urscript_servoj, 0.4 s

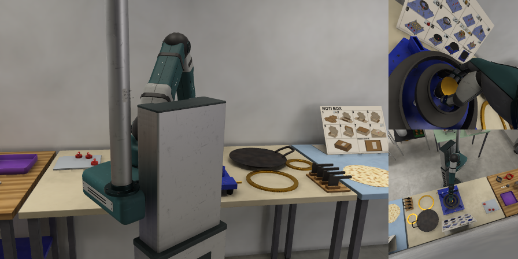R joints 57 38 115 -11 0, 368 -450 927, 0 0 -100, 54 -84 0, 49, tips 15 13 124, 24 77 125, 6 77 125. Torso joints 708. Base. Camera -774 576 1464, 72 -65 -26, -67 -75 3
servoj([0.9984, 0.6649, 2.0132, -0.1836, -0.0003])
rq_move(124)
set_thumb([0.015, 0.013, 0.124])
set_index([0.024, 0.077, 0.125])
set_middle([0.006, 0.077, 0.125])
set_torso([0.708])
set_base([0.000, 0.000, 0.0000])

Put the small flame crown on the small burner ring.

rq_move(94)
set_thumb([0.015, 0.006, 0.125])
set_index([0.024, 0.085, 0.126])
set_middle([0.006, 0.084, 0.125])
set_base([0.000, 0.000, -0.0001])
